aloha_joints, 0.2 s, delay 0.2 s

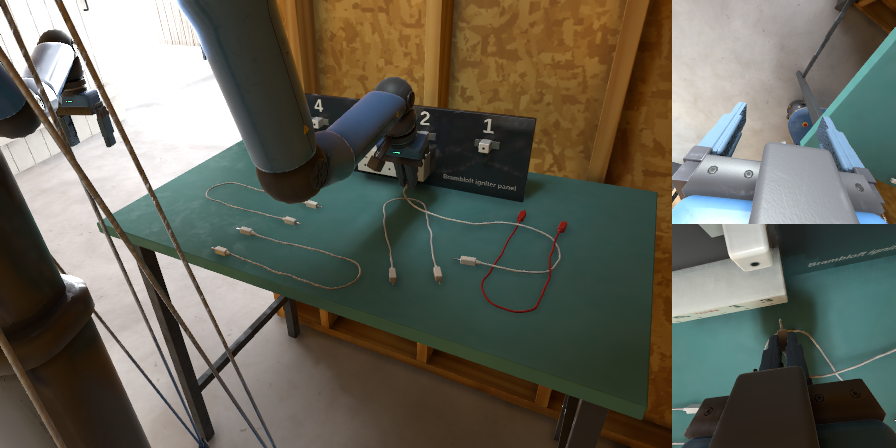R joints 20 8 89 1 -76 -2, 541 -376 58, 35 -11 -93, -31 -95 0, 11. L joints 22 27 77 0 -104 -22, 557 407 131, 0 0 -100, 0 -100 0, 94. Torso joints 804. Base. Camera -411 -448 546, 82 21 -53, 21 -98 -7
[0.382, 0.471, 1.352, 0.000, -1.822, -0.382, 1.00, 0.341, 0.142, 1.551, 0.013, -1.321, -0.027, 0.11, 0.804, 0.000, 0.000, 0.000]

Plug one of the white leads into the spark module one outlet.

[0.383, 0.471, 1.351, 0.000, -1.822, -0.383, 1.00, 0.298, 0.145, 1.544, -0.007, -1.309, 0.016, 0.00, 0.804, 0.000, 0.000, 0.000]
